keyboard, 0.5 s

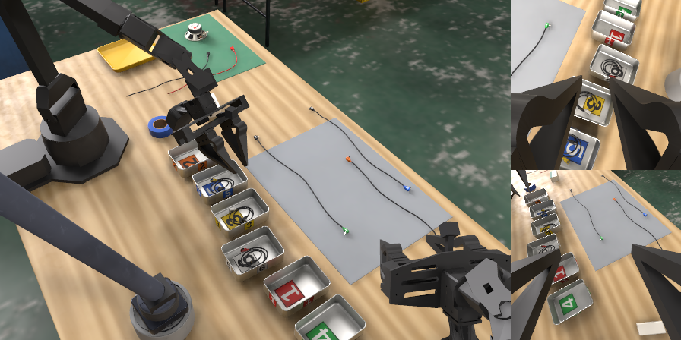R 204 525 341, -18 58 79, 98 7 17, 66. L -33 598 559, 46 72 -52, -66 -12 -74, 26. Camera 1594, 0 74 67, 100 0 0

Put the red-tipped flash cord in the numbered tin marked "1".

L> d31 f52 s62 i8 e14 j2
